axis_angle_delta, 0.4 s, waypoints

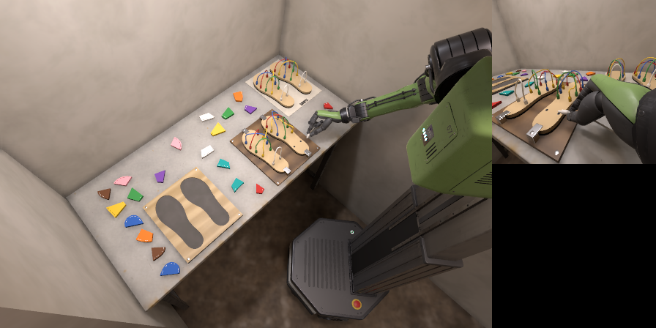R 269 -392 53, 51 47 -72, 81 -54 22, 0, tips 15 38 125, 16 53 126, 6 44 68, -10 41 61. Base. Camera 468 384 1105, 5 -49 -87, -99 -11 1

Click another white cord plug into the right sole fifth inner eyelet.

position: 3.0 2.0 3.7; rotation: -0.71 -0.44 0.54 28.8; thumb: 0.0 0.7 -0.2; index: 0.2 -0.9 -0.3; middle: 0.0 0.0 0.0; ring: 0.0 0.0 0.0
base: 0.0 0.0 0.0
